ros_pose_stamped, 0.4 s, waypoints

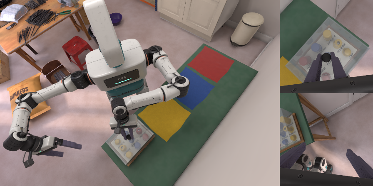R 410 -396 910, 19 35 -92, -6 -93 -37, 128. L 446 -73 889, 34 -8 -94, -25 -97 0, 27. Base. Camera 624 16 1702, -45 6 -89, 32 94 -10
right_pose: {position: {x: 0.4099, y: -0.3962, z: 0.9099}, orientation: {x: -0.978, y: 0.050, z: -0.090, w: 0.184}}
right_gripper: {position: 0.1280}
left_pose: {position: {x: 0.4457, y: -0.0728, z: 0.8891}, orientation: {x: 0.976, y: -0.126, z: 0.174, w: 0.021}}
left_gripper: {position: 0.0268}
base: {forward: 0.0000, left: 0.0000, turn_left: 0.000}

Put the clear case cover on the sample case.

right_pose: {position: {x: 0.4098, y: -0.3961, z: 0.9099}, orientation: {x: -0.978, y: 0.049, z: -0.090, w: 0.184}}
left_pose: {position: {x: 0.4453, y: -0.0721, z: 0.8835}, orientation: {x: 0.976, y: -0.126, z: 0.175, w: 0.021}}
left_gripper: {position: 0.0001}
base: {forward: -0.0001, left: -0.0001, turn_left: 0.000}
